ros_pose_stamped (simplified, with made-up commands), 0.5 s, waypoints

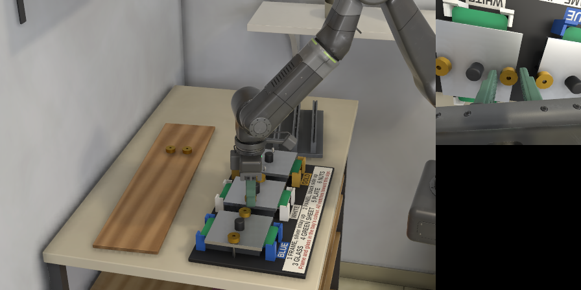R 513 205 70, 0 0 -100, -36 93 0, 34. Base. Camera 17 1526 948, 35 -81 -47, -92 -39 -2
pose: {position: {x: 0.5128, y: 0.2047, z: 0.0695}, orientation: {x: -0.184, y: 0.983, z: -0.001, w: 0.000}}
gripper: {position: 0.0341}
base: {forward: 0.0000, left: 0.0000, turn_left: 0.000}

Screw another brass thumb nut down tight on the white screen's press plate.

pose: {position: {x: 0.5126, y: 0.2048, z: 0.0693}, orientation: {x: -0.672, y: 0.740, z: -0.001, w: -0.001}}
